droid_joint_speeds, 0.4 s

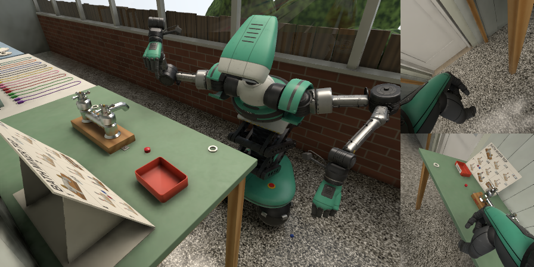R joints 112 67 -19 106 101 -116 10, 465 -322 995, -1 0 -100, 85 53 -1, 18, tips 15 24 124, 15 70 125, 6 44 74, -10 40 66, -21 39 59. L joints 85 116 -69 125 87 -51 21, 440 452 645, -24 -2 -97, -97 -9 24, 16, tips 15 -25 125, 15 -68 125, 6 -43 74, -10 -40 66, -22 -39 60. Torso joints 17. Base. Camera 1121 524 1380, -61 -56 -56, -66 75 -4

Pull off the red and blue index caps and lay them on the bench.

[0.00, 0.00, 0.00, 0.00, 0.00, 0.00, 0.00, 0.82, 0.000, 0.000, 0.000, 0.000, 0.000, 0.000, 0.000, 0.000, 0.000, 0.000, 0.000, 0.000, 0.000, 0.000, 0.000, -0.28, -0.30, -0.35, -0.19, -0.43, 0.32, 0.26, 0.84, 0.000, 0.000, 0.000, 0.000, 0.000, 0.000, 0.000, 0.000, 0.000, 0.000, 0.000, 0.000, 0.000, 0.000, 0.000, 0.000, 0.000, 0.000, 0.000]
